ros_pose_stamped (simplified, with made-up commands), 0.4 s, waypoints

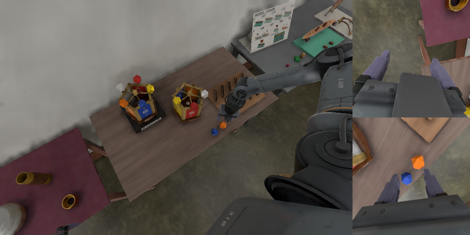R 270 -487 126, -1 0 -100, -79 -61 0, 54. L 341 399 195, 1 0 -100, 82 -58 0, 94. Base. Camera 203 -41 956, 29 -28 -92, -69 -72 0
right_pose: {position: {x: 0.2699, y: -0.4875, z: 0.1264}, orientation: {x: -0.897, y: 0.443, z: 0.004, w: 0.001}}
right_gripper: {position: 0.0543}
left_pose: {position: {x: 0.3405, y: 0.3989, z: 0.1954}, orientation: {x: 0.888, y: 0.460, z: 0.003, w: 0.001}}
left_gripper: {position: 0.0940}
base: {forward: 0.0000, left: 0.0000, turn_left: 0.000}

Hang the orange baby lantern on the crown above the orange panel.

right_pose: {position: {x: 0.2516, y: -0.5009, z: 0.0668}, orientation: {x: -0.907, y: 0.421, z: 0.001, w: -0.001}}
left_pose: {position: {x: 0.3406, y: 0.3992, z: 0.1956}, orientation: {x: 0.888, y: 0.460, z: 0.003, w: 0.001}}
base: {forward: -0.0001, left: -0.0002, turn_left: 0.000}
